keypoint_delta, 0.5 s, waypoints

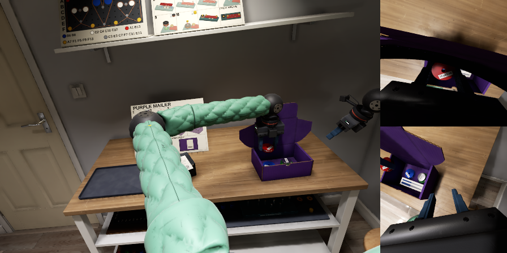R 553 505 786, -35 85 41, 82 6 57, 40. L 288 551 808, 0 100 5, 100 0 5, 53. Base. Camera 675, -5 45 89, 99 11 0

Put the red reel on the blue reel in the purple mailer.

R499500500499499501499499501 L515589508490499501510500500 B500500500
